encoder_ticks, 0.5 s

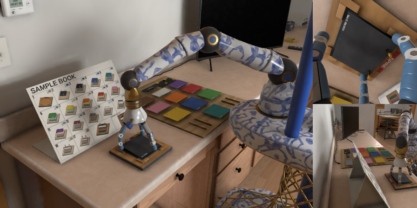R joints -42 61 20 61 -13 65 58, 408 475 802, -11 0 -99, 99 1 -11, 131, tips 0 -82 147, 61 32 149, -62 32 149. Torso joints 479. Base. Camera -313 1235 1492, 57 -69 -45, -77 -64 1
1570,2736,2271,2737,1899,2790,2708,131,0,-82,147,61,32,149,-62,32,149,479,0,0,2048

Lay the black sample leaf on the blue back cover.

1570,2737,2271,2737,1899,2790,2708,142,0,-106,132,60,31,151,-61,31,151,479,0,0,2048
